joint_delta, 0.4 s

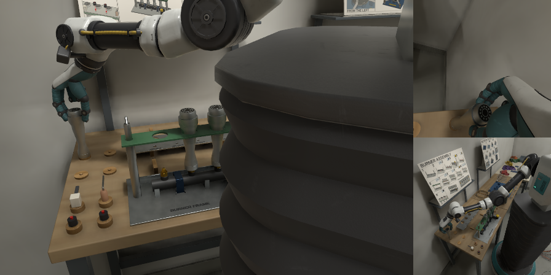R joints 45 -5 44 2 -52 -8, 670 -167 121, 0 0 -100, 99 17 0, 35, tips 15 20 125, 24 70 126, 6 69 126, -10 41 66, -22 38 59. Torso joints 462. Base. Camera 50 298 393, 42 -79 -44, -89 -46 -2

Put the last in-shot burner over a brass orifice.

R500500500500500500482t501518496i499491498m500493497r500500497l501501497 B500500500
